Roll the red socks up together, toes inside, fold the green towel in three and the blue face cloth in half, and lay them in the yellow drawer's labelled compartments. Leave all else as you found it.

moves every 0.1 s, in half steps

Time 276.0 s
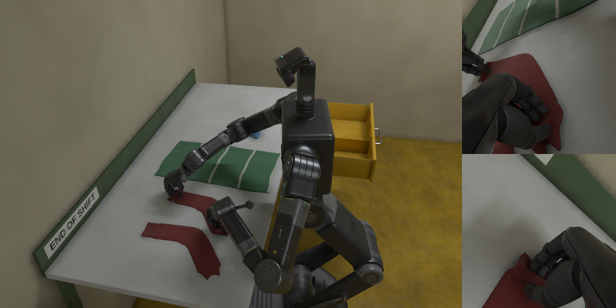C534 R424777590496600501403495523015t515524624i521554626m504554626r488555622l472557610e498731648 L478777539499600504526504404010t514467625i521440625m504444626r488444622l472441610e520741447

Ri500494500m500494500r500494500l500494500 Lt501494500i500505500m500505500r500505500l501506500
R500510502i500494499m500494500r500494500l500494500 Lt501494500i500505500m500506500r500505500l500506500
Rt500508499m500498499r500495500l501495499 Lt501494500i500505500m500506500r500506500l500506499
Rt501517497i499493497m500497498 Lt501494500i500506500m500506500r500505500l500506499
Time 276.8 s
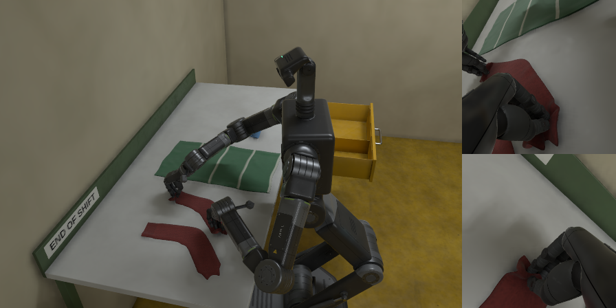C534 R424777590495600501403495523000t515534624i522547625m504546624r488547622l473549609e498731648 L478777539498600504526505404000t514460625i521452625m504450626r488453622l472451609e520741446

Rt502520493i497488495m501494498 Lt503477491i499509496m501508496
Lt503474490i499509496m501509496
hold
Rt502521493
Lt504475490i499509496
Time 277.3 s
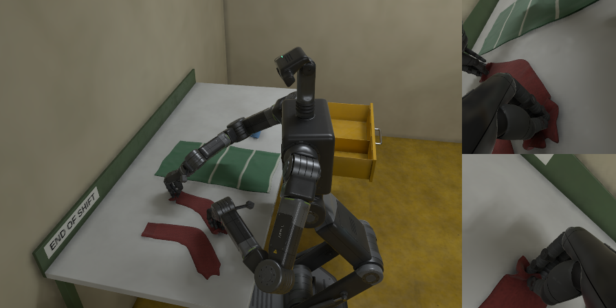C534 R424777590495600501403495523000t516534624i524547624m504545625r488547622l473549609e498731648 L478777539498600505526505404000t514457625i521451625m503451626r488453622l472451609e520741446

hold
hold
hold
L498492500
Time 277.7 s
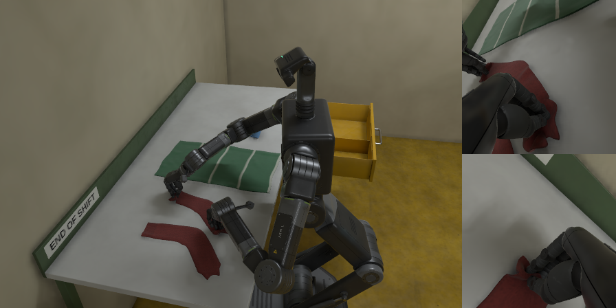C534 R424777590495600501403495523000t516534624i524547625m504545625r488547622l473549609e498731648 L478777539498600505526505404000t514454624i522449626m503453625r488453622l472451609e520741446

L498484498t503487495i499506497m500500499r499495501l499495502
L498476500t502509500i500491500m500485501r499482502l497484503
R502510502 L498476502t502525501i500475500m500473501r499472501l499472501
L498482502t501530502i499474500m499471501r500473499l501472499
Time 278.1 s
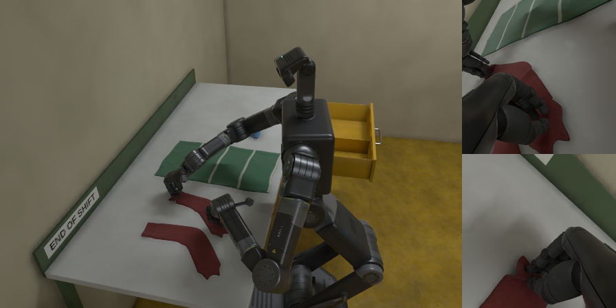C534 R424777590495600501403495523000t516534624i524547625m504545625r488547622l473549609e498731648 L478773539499600504526504404016t516466625i522434626m503435626r486432624l470431611e519740446

Lt500528500i499479499m501483499r501483498
L498498502m501489499r501491498l502491498
hold
L497500504
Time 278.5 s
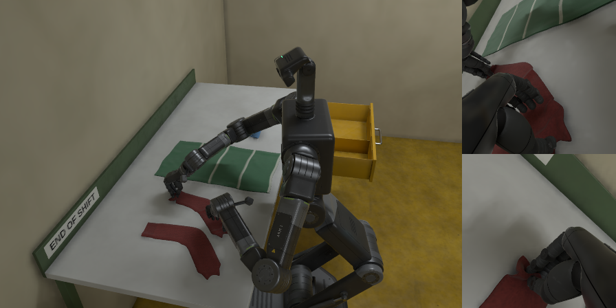C534 R424777590495600501403495523000t516534624i524547625m504545625r488547622l473549609e498732648 L478772539499600504526504404052t515487624i521420625m504420625r487419621l472417609e518740446

Ll500499500
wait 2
L497500504
hold
L497502504498498498500
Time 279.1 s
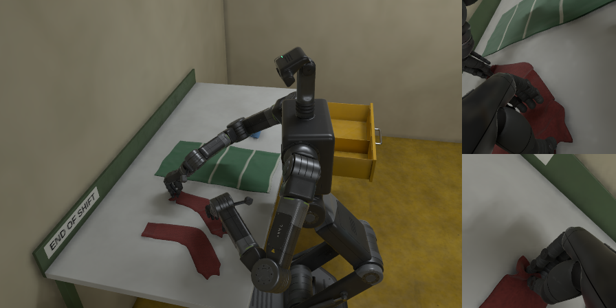C534 R424777590495600501403495523000t516534624i524547625m504545625r488547622l473549609e498732648 L477773539499600504526504404053t515488624i521420625m504419625r487419621l472416609e518740447

L500504502
L500514502500500500500
L500522502
R502510502500500500500 L500524502
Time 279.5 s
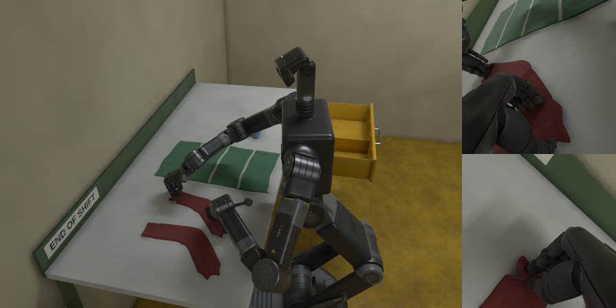C534 R424777590495600501403495523000t516534624i524547625m504545625r488547622l473549609e498732648 L477775539499600504527504404053t515488624i521420625m504419625r487419621l472416609e519741447

L498518502
L498510500
L498506500
Lt499499501
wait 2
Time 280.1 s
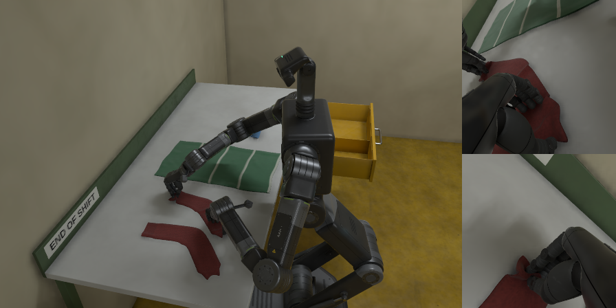C534 R424777590495600501403495523000t516534624i524547625m504545625r488547622l473549609e498732648 L477777540499600504527504404053t516488624i521420625m504419625r487419621l472416609e519741448

hold
L500508500
Lt499495500i500505500m500505500r500505500l500505500
hold
Ll500505500
Li500504500m500505500r500505500l500505500
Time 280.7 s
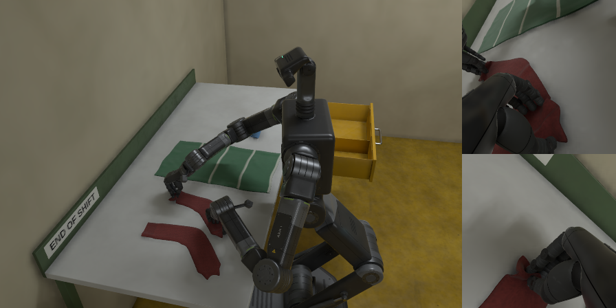C534 R424777590495600501403495523000t516534624i524547625m504545625r488547622l473549609e498732648 L477777539499600503527503404048t515487625i521424625m504424625r487423621l472421609e519741448

Lt500495500i500504500m500505500r500505500l500505500
Li500504500l500505500
Lt500494500i500504500m500505500r500504500l500505500
Li500504500m500505500r500504500l500505500
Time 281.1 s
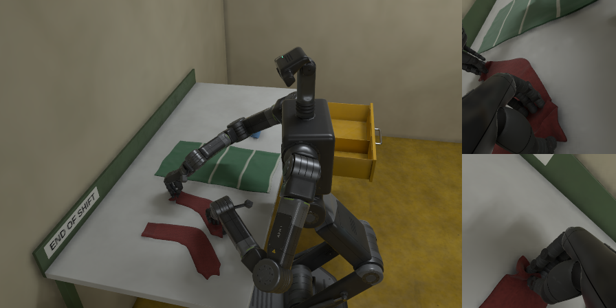C534 R424777590495600501403495523000t516534624i524547625m504545625r488547622l473549609e498732648 L477777539499600503527503404043t515487625i521429625m504429625r487428621l472427609e519741448

Li500504500m500505500r500504500l500505500
Lt500493500i500504500m500505500r500504500l500505500
Li500504500m500505500r500504500l500505500
Lt500492500i500504500m500505500r500504500l500505500
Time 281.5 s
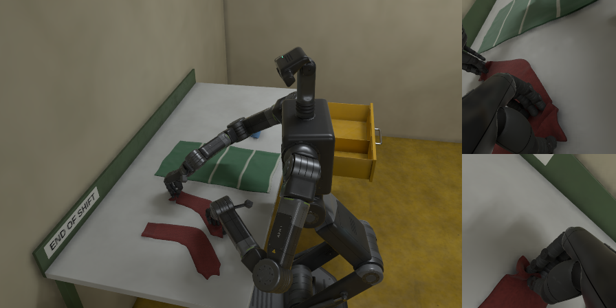C534 R424777590495600501403495523000t516534624i524547625m504545625r488547622l473549609e498732648 L477777539499600503527503404037t515486625i521433625m504434625r487433621l472434609e519741448

Li500504500m500505500r500504500l501505500
L498508502t500491499i500504500m500505500r500504500l501505500
Lt500490499i500504500m500505500r500504500l500505500
Li500505500m500506499r500504500l500505500
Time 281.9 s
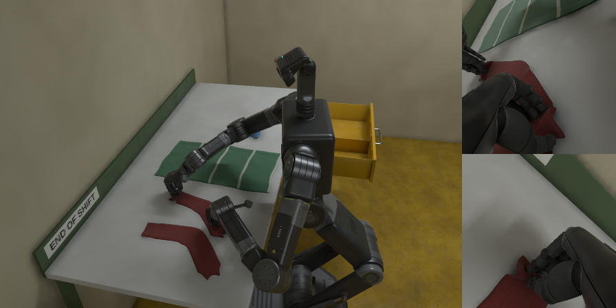C534 R424777590495600501403495523000t516534624i524547625m504545625r488547622l473549609e498732648 L477777539499600503527503404028t515482625i521437625m504440626r487438621l473440609e519741448

Lt500492500i500505500m500505500r500504500l500505500
Lt500493500i500505500m500505500r500504500l500505500
Lt500493500i500505500m500505500r500504500l500505500
L500510500t500491500i500505500m500506500r500504500l500505500
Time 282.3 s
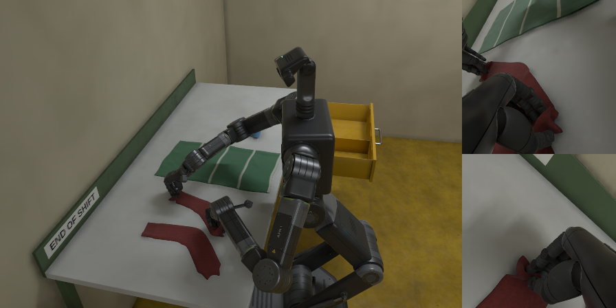C534 R424777590495600501403495523000t516534624i524547625m504545625r488547622l473549609e498732648 L477777540499600504527504404018t515477625i521443626m504445626r487443621l472446609e519741448

Lt500491500i500506500m500506500r500505500l500505500
R500510502 Lt500490500i500506500m500506500r500505500
L500510500t500489499i500506499m500506499r500505500
L500508500t500489499i500507498r500505500
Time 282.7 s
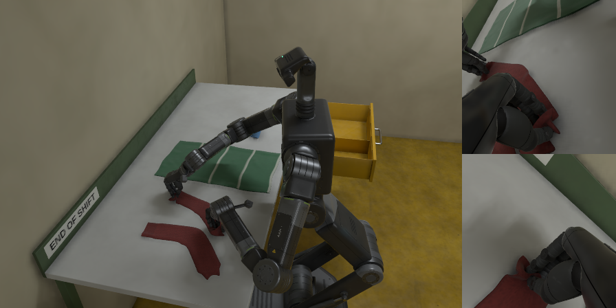C534 R424777590495600501403495523000t516534624i524547625m504545625r488547622l473549609e498732648 L477777540499600504527504404007t515472626i521448626m504451626r487449621l472451609e519741448

Lt500489499r500504500
Lt500489499
L500510500t500492498i499501499
Lt501484495i498506498m501504498
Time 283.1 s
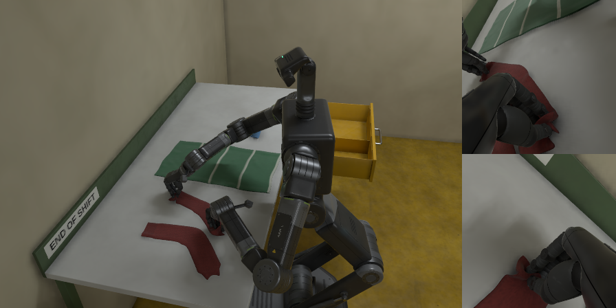C534 R424777590495600501403495523000t516534624i524547625m504545625r488547622l473549609e498732648 L477777539499600504527504404003t515469626i522450625m504451626r487453622l472451609e519741447

Lt502476492i498510496m501506497
L498508500t503472489i498514494m501508496
Lt503473490
Lt503473490
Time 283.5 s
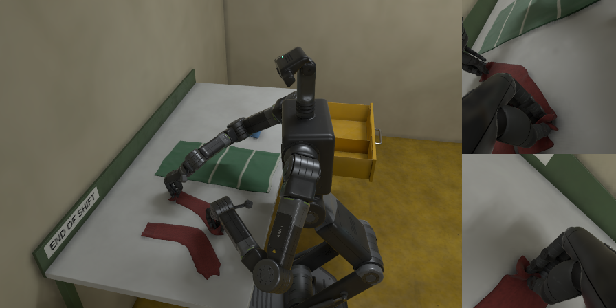C534 R424777590495600501403495523000t516534624i524547625m504545625r488547622l473549609e498732648 L477777540499600504527504404001t514467625i517450625m504452626r487453621l472451609e519741447

Li502513495
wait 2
L500508500
R500502502 L500500500
R500486502 L500484498
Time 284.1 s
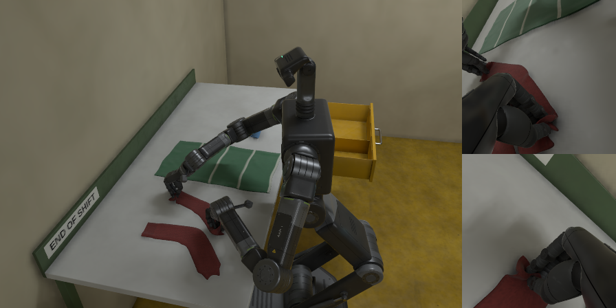C534 R424777590495600501403495523000t516534624i524547625m504545625r488547622l473549609e498732648 L477777540499600504527504404000t514467625i519451625m504452626r487453621l472451609e519741447

R500460500500498500500 L501460496
R498430498 L501430492
R496418485 L501420482500498500500
R490426464500496500500 L497426465
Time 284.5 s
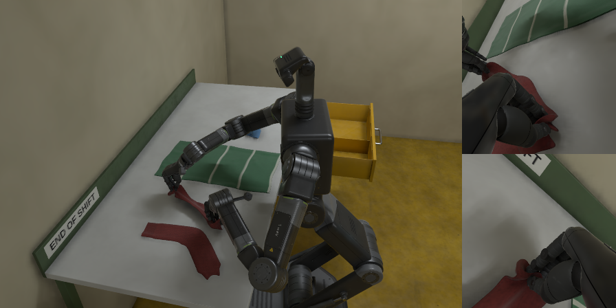C534 R423766589495600501403495522000t516535624i524547625m504545625r488547622l473549609e495728648 L477765538499600504527504404000t514467625i519451625m504452626r487453621l472451609e516737445

R481440438500494500500e459470453 L492442446500496498500
R476456419500494500500e455472436 L487458429500494498500
R477470405500492500500 L484472421500492500500
R479482402500492500500 L486482421500492500500
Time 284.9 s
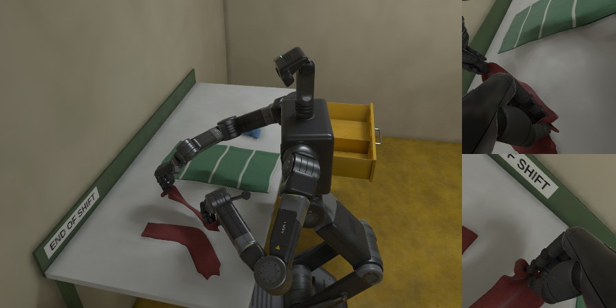C534 R418756573496600501402496518000t516535624i524547625m504545625r488547622l473549609e487723635 L474756524499600504531504405000t514467625i519451625m504452626r487453621l472451609e520724434

R483490402500492502500 L490492425500492500500
R487502401500492502500 L491502432498492500500
R490516407500492500500e487490419 L492516438498494500500
R491528416500492500500e487482429 L491528444500494500500
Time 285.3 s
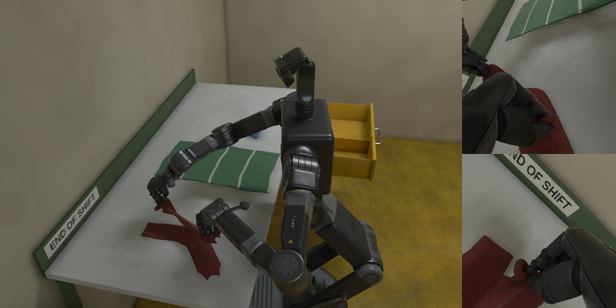C534 R415757552496600501401496512000t516535624i524547625m504545625r488547622l473549609e483721617 L472756509499600504536504407000t514467625i519451625m504452626r487453621l472451609e529709425

R490540436e489476444 L489542454
R487556453e493478454 L485556465
R486560473e495484467 L485560477498498500500
R490558486e500498474 L490558486
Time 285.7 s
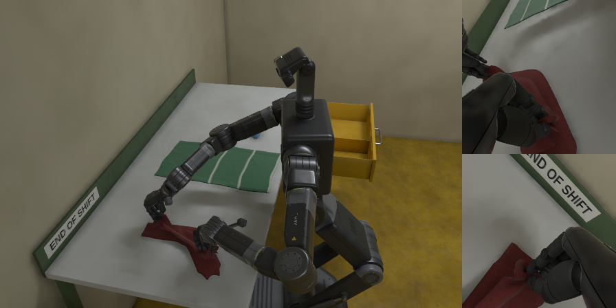C534 R413768541496600501401496510000t516535624i524547625m504545625r488547622l473549609e481716607 L469767501499600504538504408000t514467625i519451625m504452626r487453621l472451609e532707424

R493546493e505508479 L495546493
R499530496 L498532498
R500516498 L500518498
R502506502 L500506500
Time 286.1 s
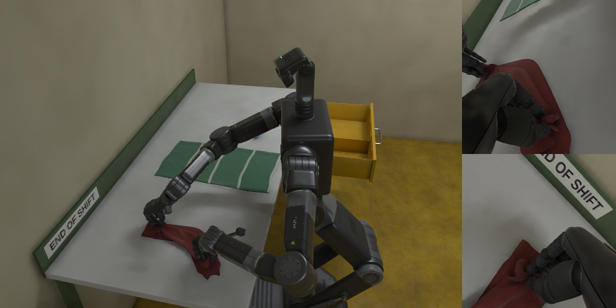C534 R411775540496600501401496510000t516535624i524547625m504545625r488547622l473549609e482718604 L468775499499600504539504408000t514467625i519451625m504452626r487453621l472451609e532711425

hold
hold
hold
Rt501518494i496491496m501498498r500502500l499502501
Rt500507498i497502500m500508500r499511501l498509502
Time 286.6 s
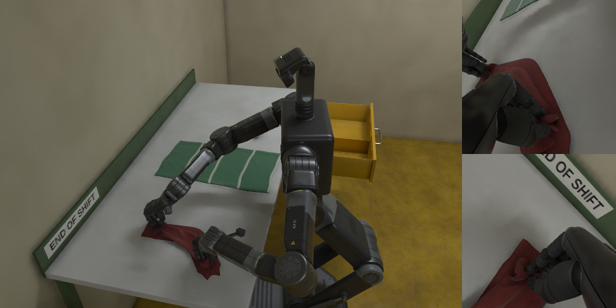C534 R411775540495600501401495510000t515535624i523548625m504546625r488548622l472550609e482718604 L468775499499600504539504408000t514467625i519451625m504452626r487453621l472451609e532711425

Rt500494500i499515501m500518500r500516500l499515501
Rt500489500i499517500m500521500r500517500l500517500
Rt500486501i499521499m500518500r501510499
Rt500492501i499512500m500509501r500509499l501507499
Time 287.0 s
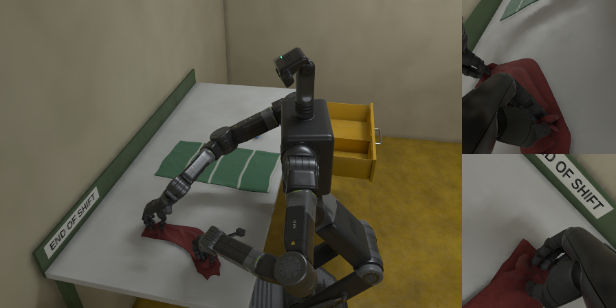C534 R411775540495600501401495510028t515525624i521567625m504568625r488565622l472568610e482718604 L468775499499600503539504408000t514467625i519451625m504452626r487453621l472451609e532711425

Ri499505500m500503500l501505499
Rr500504500
R500496500i500499500
hold
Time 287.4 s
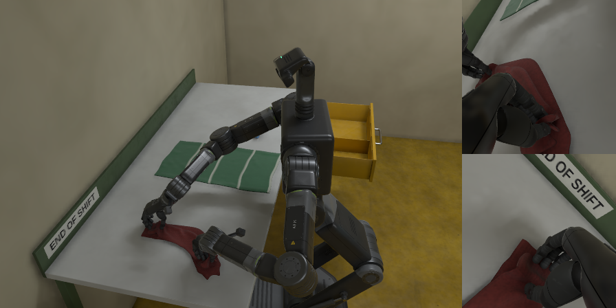C534 R411775540495600501401495510031t515524625i521569625m504569625r488570621l473572609e482718604 L468775499499600503539504408000t514467625i519451625m504452626r487453621l472451609e532711425

R502494500
hold
R502494502
R502494502
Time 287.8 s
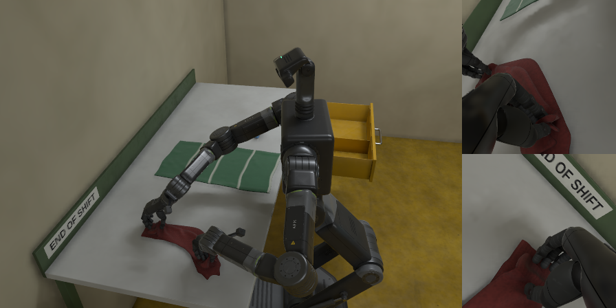C534 R411774540495600501401495510031t515524625i521569625m504569625r488570621l473572609e482718604 L468775499499600503539504408000t514467625i519451625m504452626r487453621l472451609e532711425

R502486502
R502472502
R505452507t500496500i500505500m500505500r500505500l500505500e489472517 L502496502
R513436518e482456536 L501494504
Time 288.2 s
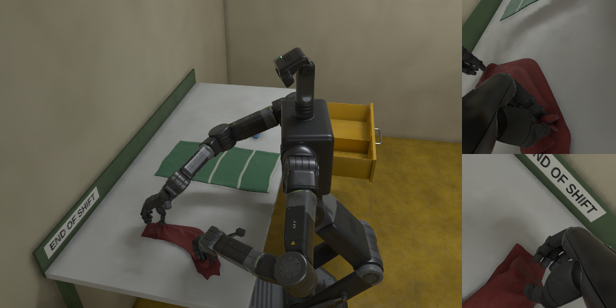C534 R412768541495600501401495510034t515522625i521571625m504572625r488572622l473574609e481715606 L468775499499600504539504408000t514467625i519451625m504452626r487453621l472451609e532711425

R526434541t500495500i500505500m500505500r500505500l500505500e484460562 L499488508498500500500
R543448563500500500500t500492500i500508500m500508500r500508500l500506500e494478586 L496482514494500499500
R554462581t500487500i500512500m500512500r500512500l500512500e506492600 L495478517492500499500
R561470591t500483500i500516500m500516500r500516500l500512500e516496606 L495476517492500497500
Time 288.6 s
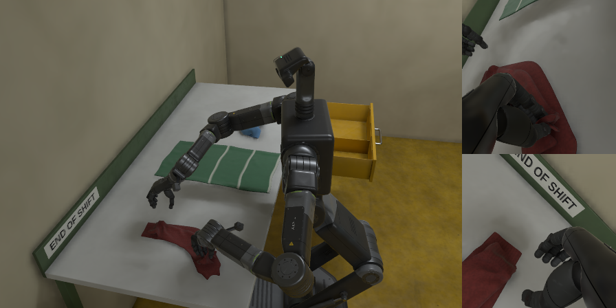C534 R420758554494600500401494510056t515512625i521582625m504583625r488583622l472585609e479710622 L467771501500600500539500408000t514467625i519451625m504452626r487453621l472451609e531713426

R564474597500498500500t500482500i500518500m500517500r500517500l500513498e523496609 L495476517492502497500
R564476595t500482499i500515500m500518500r500518500l500512496e528494606 L495476517492502497500
R564478593500496500500t500485498i500515499m500516500r500515500l500512495e536492603 L493476519490500496500
R561478591500490500500m500510500l500509496e543490600 L490480525485500496500
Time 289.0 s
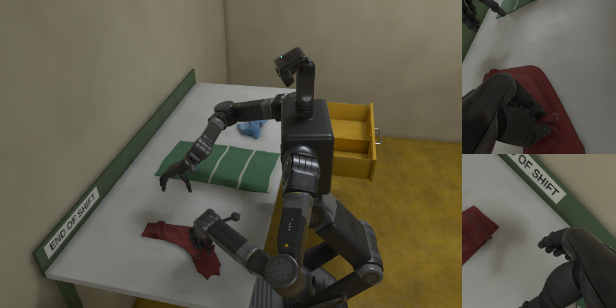C534 R433753573493600500401493507096t515491624i521603625m504604625r488605622l472600605e485708645 L466767505503600494538493408000t514467625i519451625m504452626r487453621l472451609e526718429

R559480590500482500500l500506497e554486604 L487484532477500492500
R557482586500474500500e564482605 L484490540470500487500
R552482579500472502500e571478598 L479494543466500486500
R548484570500472502500 L479498545464500486500
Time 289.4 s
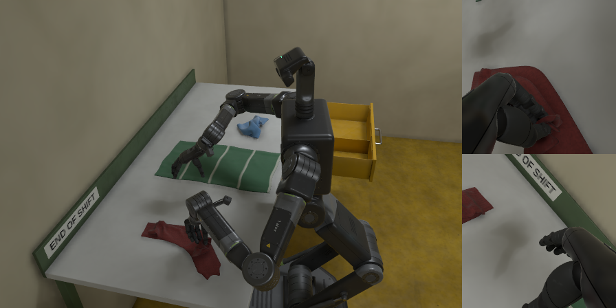C534 R444749590492600499401492490096t515488623i521606624m504606625r488606622l472604602e497705666 L462766512512596473536470412000t514467625i519451625m504452626r487453621l472451609e511728441

R538488555500476502500 L481508544462500486500
R525492536500484500500 L481520544462500486500
R513496518500492500500 L484528540466500486500
L485528532471500489500
